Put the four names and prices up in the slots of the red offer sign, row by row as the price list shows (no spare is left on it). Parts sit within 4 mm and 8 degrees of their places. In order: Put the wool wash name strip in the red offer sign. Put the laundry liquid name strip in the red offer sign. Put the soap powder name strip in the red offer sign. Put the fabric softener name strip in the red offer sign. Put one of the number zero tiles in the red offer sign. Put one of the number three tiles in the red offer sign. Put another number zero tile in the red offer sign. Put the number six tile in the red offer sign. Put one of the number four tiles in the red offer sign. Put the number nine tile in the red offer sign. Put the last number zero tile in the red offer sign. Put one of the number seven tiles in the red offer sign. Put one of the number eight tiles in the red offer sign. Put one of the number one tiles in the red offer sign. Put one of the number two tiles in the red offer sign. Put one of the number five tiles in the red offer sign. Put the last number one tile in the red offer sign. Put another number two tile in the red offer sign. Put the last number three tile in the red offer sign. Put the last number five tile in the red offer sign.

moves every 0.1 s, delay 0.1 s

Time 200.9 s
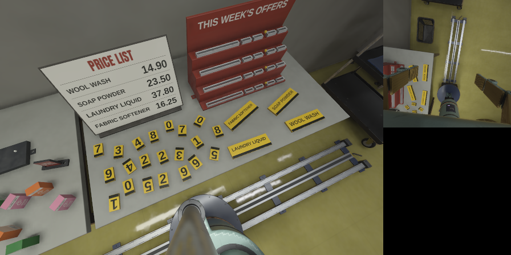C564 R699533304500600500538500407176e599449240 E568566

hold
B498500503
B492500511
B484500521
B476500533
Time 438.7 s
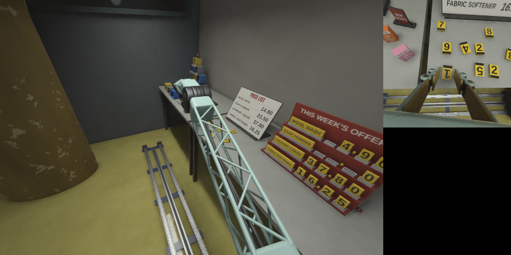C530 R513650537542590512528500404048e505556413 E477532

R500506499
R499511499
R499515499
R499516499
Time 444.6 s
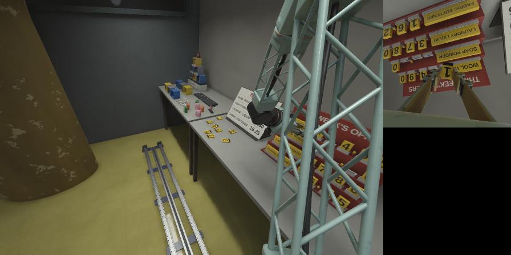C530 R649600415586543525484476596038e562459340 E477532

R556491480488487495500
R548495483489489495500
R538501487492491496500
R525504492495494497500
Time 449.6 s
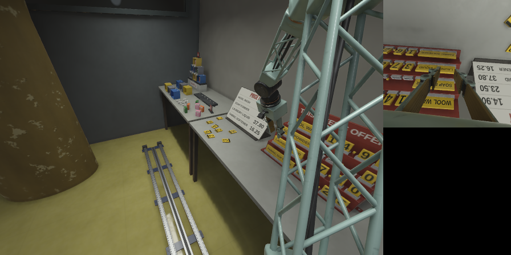C530 R622615435544588518466497594048e563458338 E477532

R461514528496500516500
R458516531495500517500
R455517534494501519500
R452518536494501520500
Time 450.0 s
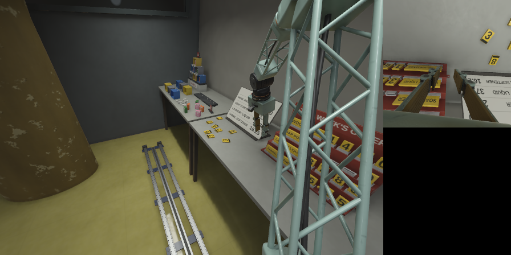C530 R605621448525596511468497595048e563463348 E477532

R451519537494501521500
R451520536495501521500
R451521537495501521500
R451521537495501521500
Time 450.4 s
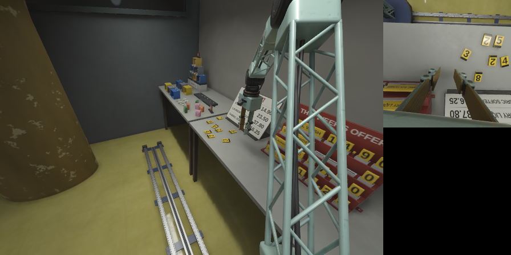C530 R585628463499600501470498596048e565476364 E477532

R451520537495501521500
R452521536495501521500
R451521536495501521500
R453522535495501520500
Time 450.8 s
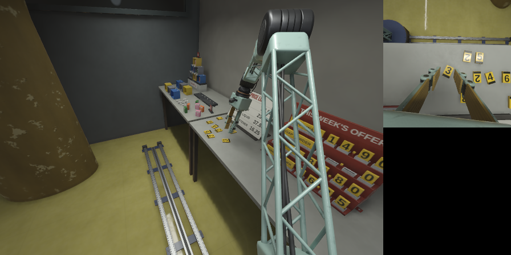C530 R565636478473596492472500596048e567493382 E477532

R456522532496502519500
R463521527496502517500
R471520521497502515500
R480518515499502511500
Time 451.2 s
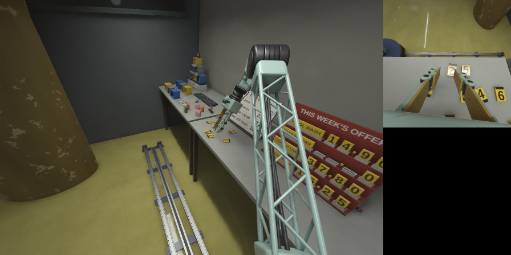C530 R547644491453587485473502596048e568515398 E477532

R490514508500502507500
R496509503
R500507501
R501504500
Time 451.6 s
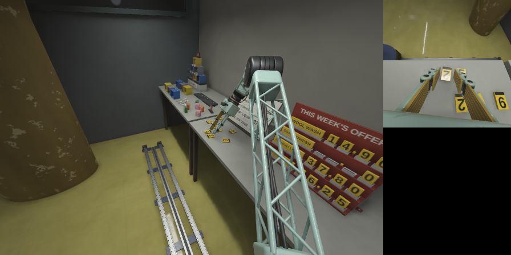C530 R542649494446583485474501597048e569525403 E477532

hold
hold
hold
hold
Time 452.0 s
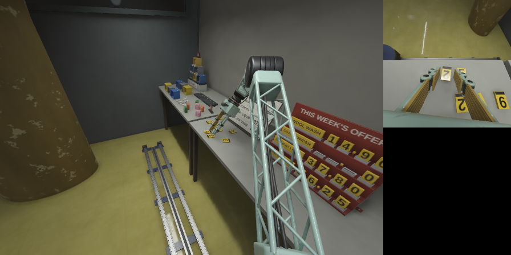C530 R543650494446583486475500597048e569525403 E477532

R500503499
R501507499
R501513499
R501516499
R500516500
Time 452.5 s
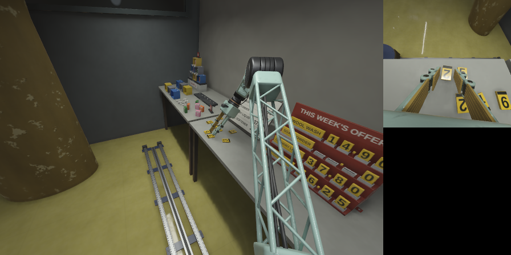C530 R543652494446583486475500597048e569526404 E477532

R500513500
R500509500500501500500
R500505500
hold
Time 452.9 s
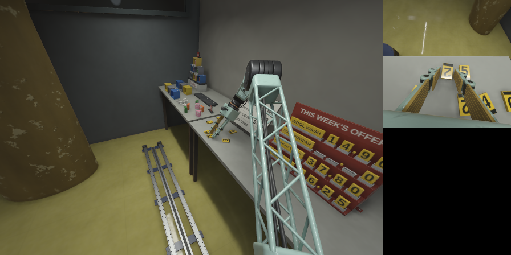C530 R543658494446583486475500597048e570529405 E477532

hold
R500500499500500500489
hold
R500500500
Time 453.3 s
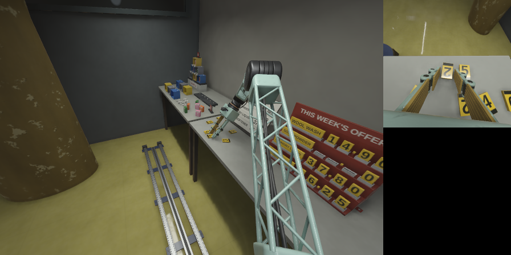C530 R543658494446583486475500597046e570529405 E477532

hold
hold
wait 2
R500497500
R501494499
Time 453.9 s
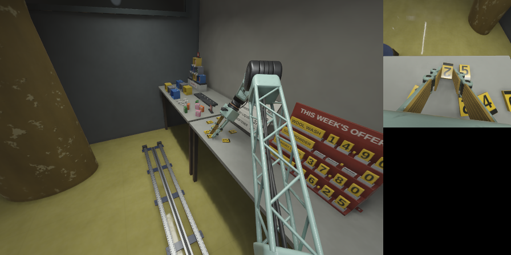C530 R543658494446583486475500597038e570529405 E477532

R504488496501500499500
R508483492501499497500
R515476484502499493500
R522472477503499490500
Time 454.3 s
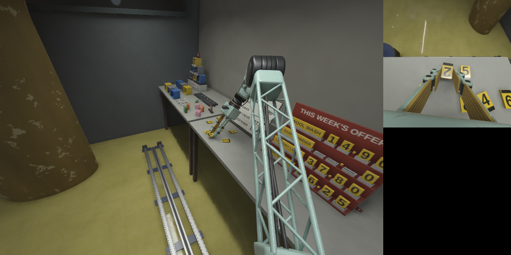C530 R545653491448584487475500597038e570525403 E477532

R530470468505499487500
R537472464505498484500
R541473460505498481500
R544474458505498480500
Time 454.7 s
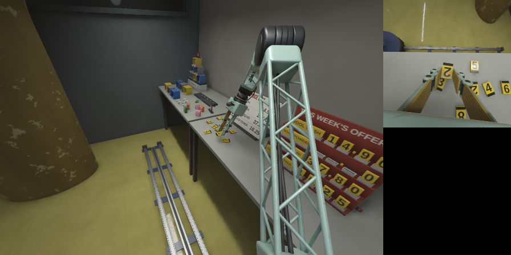C530 R559642478464593494474496596038e569502389 E477532

R545475457504497480500
R547476458504497480500
R548478459504498479500
R549478459504498479500
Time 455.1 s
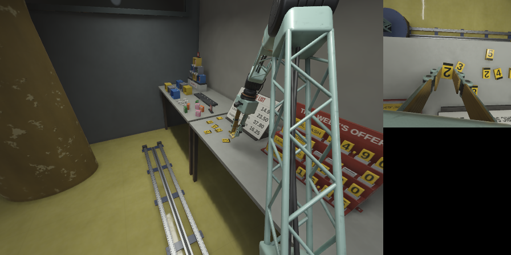C530 R577632460488599502471495595038e567480369 E477532

R549480460504498479500
R550481461504498480500
R550481461504499480500
R551483462504499480500
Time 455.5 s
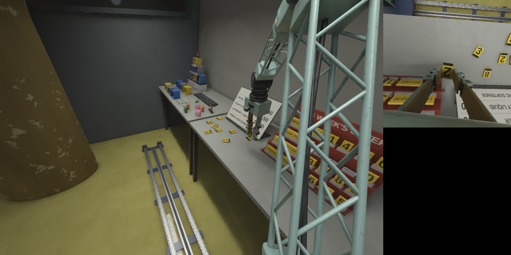C530 R598624444514598511467495594038e564465350 E477532

R548485466504499481500
R544487470503499483500
R541489473503499484500
R539490474503500485500
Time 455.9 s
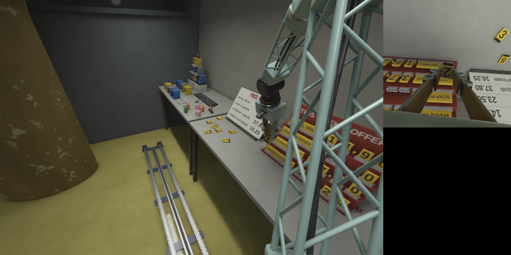C530 R617618430535592518464496593038e564457336 E477532

R537491476503500486500
R536492478503500486500
R536493478503500487500
R537494478503500487500
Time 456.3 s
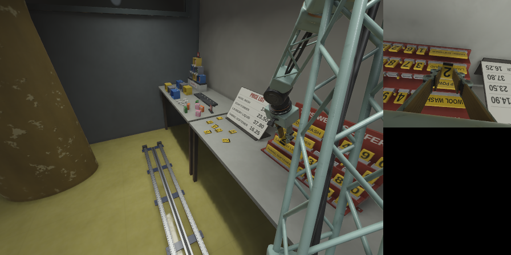C530 R632614419551583523462497593038e565453329 E477532

R537493479503500487500
R538493479503500487500
R539494479503500487500
R542495478504500487500
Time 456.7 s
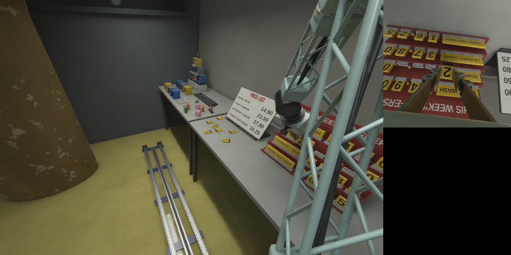C530 R647612410563573528461499592038e569452326 E477532

R543497478504500486500
R538500480504500488500
R529504486503500490500
R519507492502500493500
